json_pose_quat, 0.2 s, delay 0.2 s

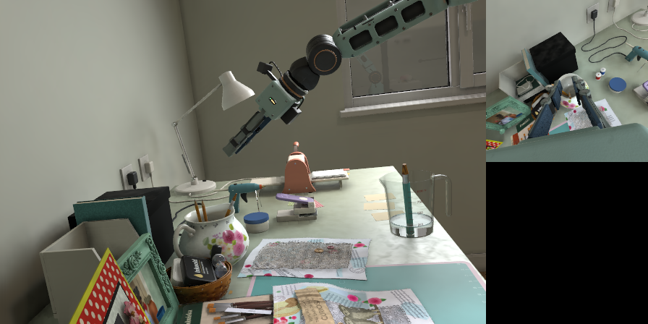R 763 -72 283, 75 -20 -62, -29 -96 -4, 27. Camera 583 930 450, 16 -97 -20, -98 -14 -13
{"arm": {"position": [0.763, -0.072, 0.283], "rotation": [0.045, 0.891, -0.139, 0.431], "gripper": 0.027}}

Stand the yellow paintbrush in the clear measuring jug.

{"arm": {"position": [0.736, -0.059, 0.219], "rotation": [0.006, 0.887, -0.078, 0.455], "gripper": 0.028}}
